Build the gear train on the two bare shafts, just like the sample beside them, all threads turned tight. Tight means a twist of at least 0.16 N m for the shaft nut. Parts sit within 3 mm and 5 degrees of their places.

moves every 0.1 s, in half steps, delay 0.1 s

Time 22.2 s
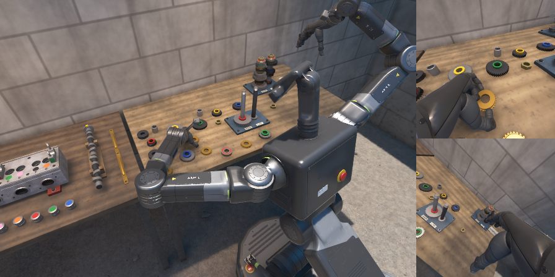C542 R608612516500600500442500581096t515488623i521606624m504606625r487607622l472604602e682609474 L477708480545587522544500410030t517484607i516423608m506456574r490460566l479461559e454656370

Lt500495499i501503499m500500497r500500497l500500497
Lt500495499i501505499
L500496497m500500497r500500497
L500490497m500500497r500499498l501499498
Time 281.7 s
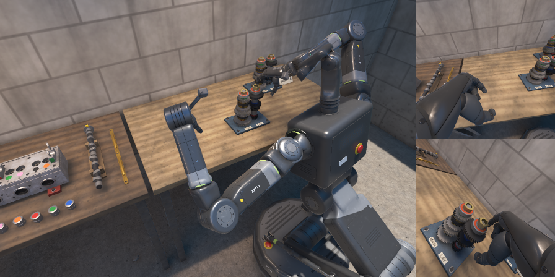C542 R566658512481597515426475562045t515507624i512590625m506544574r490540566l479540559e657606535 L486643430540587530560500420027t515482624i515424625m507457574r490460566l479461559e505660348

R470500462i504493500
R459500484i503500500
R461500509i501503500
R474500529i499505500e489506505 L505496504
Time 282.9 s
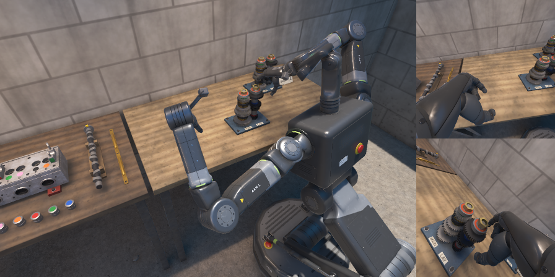C542 R566658512481597515426476562046t515507624i512593625m506544574r490540566l479540559e657606536 L486643430540587530560500420027t515482624i515424625m507457574r490460566l479461559e505659348

R471500459i503491501
R457500478
R458500506i502503500e470498494
R471500529i501505500
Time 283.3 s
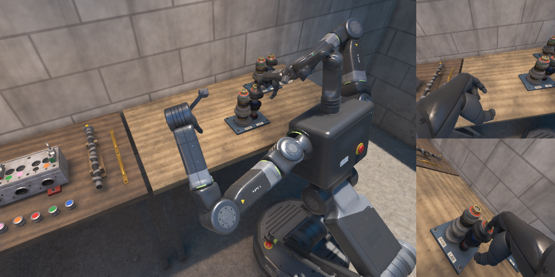C542 R561658506481597515425476562039t515507624i515578626m506544574r490540566l479540559e649604533 L485643428540586530560500420027t515482624i515424625m507457574r490460566l479461559e505660348

R491500544i501508500
R512500545i499509500
R532500539i498509500
R545498518
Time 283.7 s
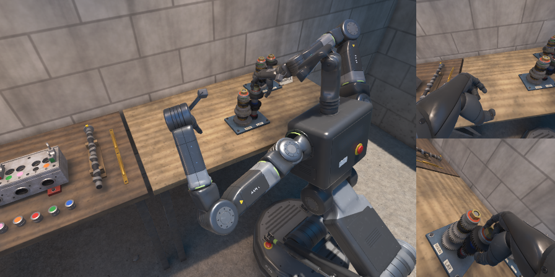C542 R558658512481597515424476561045t515507624i518590626m506544574r490540566l479540559e653607536 L485643429540586530560500420027t515482624i515424625m507457574r490460566l479461559e505660348

R549498494
R538498470i497492500
R518498455i499489500
R493498452i502488501
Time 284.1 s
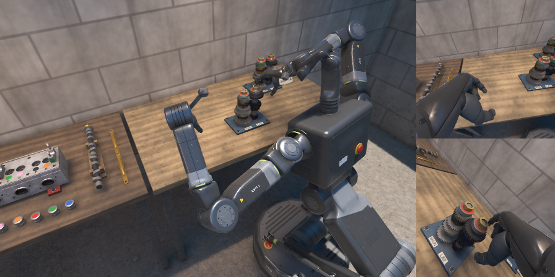C542 R566658512481597515425476562047t515507624i512593624m506544574r490540566l479540559e657606536 L486643430540587530560500420027t515482624i515424625m507457574r490460566l479461559e505660349

R471498459i503490501e455476479
R457498478i503498501
R457500504
R471500529i501505500
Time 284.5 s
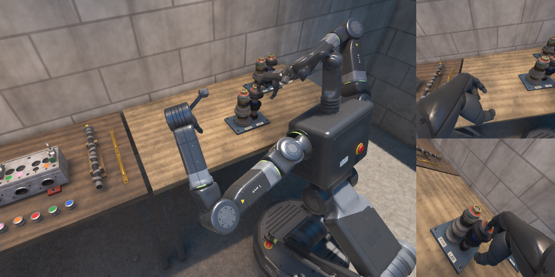C542 R561658506481597515425476562039t515507624i515578625m506544574r490540566l479540559e649603533 L486643428540586530560500420027t515482624i515424625m507457574r490460566l479461559e505660348

R491500544i500508500
R512500545i499509500
R532498539i498508500
R545498518i498502500
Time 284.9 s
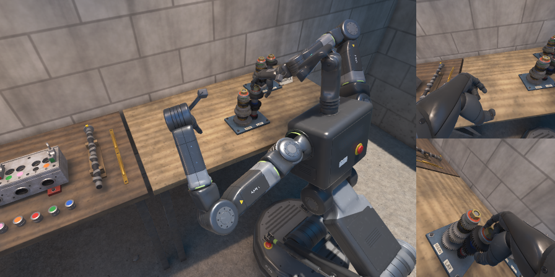C542 R558658512481597515424476561045t515507624i518590625m506544574r490540566l479540559e653607536 L485644429540586530560500420027t515482624i515424625m507457574r490460566l479461559e505660348

R549498494i497496500
R536498472i497492500
R518496455i499488501e490476480
R495496453i502488501e469472478
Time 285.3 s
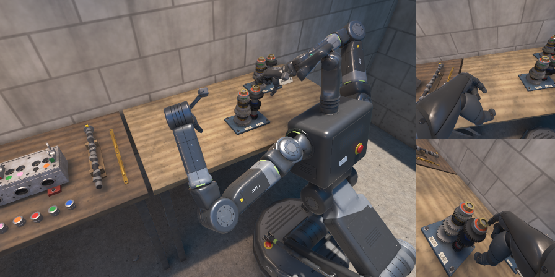C542 R566658512481597515425476562047t515507624i511593624m506544574r490540566l479540559e657606536 L486643430540587530560500420027t515482624i515424625m507457574r490460566l479461559e505660348

R472498456i503490501e455476479
R456500476i503496500
R456500505i502502500
R471498529i501505500
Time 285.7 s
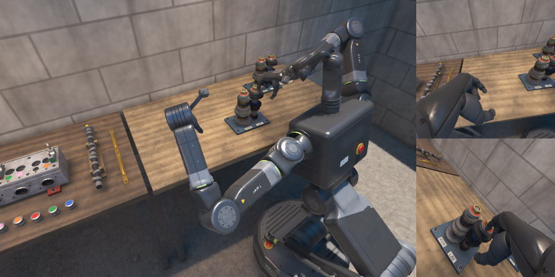C542 R561658506481597515425476562039t515507624i515577625m506544574r490540566l479540559e649603533 L486644428540586530560500420027t515482624i515424625m507457574r490460566l479461559e505660348

R491500544i501508501
R499496546497502495500i499510500
R492488543487502484500i498509500
R483484533479502475500i498503500
